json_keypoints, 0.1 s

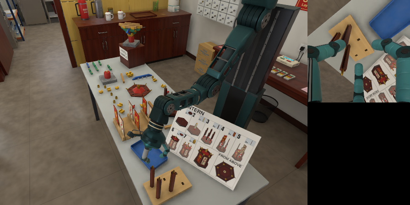R 631 -13 219, -2 0 -100, -98 -22 1, 56, tips 0 -36 152, 31 18 152, -31 18 153. Base. Camera 963 339 896, -53 -57 -62, -74 67 2
{"arm": {"points": [632.5, -13.3, 339.1, 667.5, -4.9, 218.6, 593.7, -21.5, 219.7], "thumb": [0.0, -36.2, 152.2], "index": [31.2, 18.0, 152.4], "middle": [-31.3, 18.1, 152.5]}, "base": [0.0, 0.0, 0.000]}

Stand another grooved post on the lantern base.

{"arm": {"points": [653.3, 8.7, 339.2, 689.7, 18.5, 219.2, 617.1, -1.3, 219.2], "thumb": [0.0, -35.6, 152.0], "index": [30.7, 17.7, 152.3], "middle": [-30.8, 17.8, 152.5]}, "base": [0.3, 0.0, 0.000]}
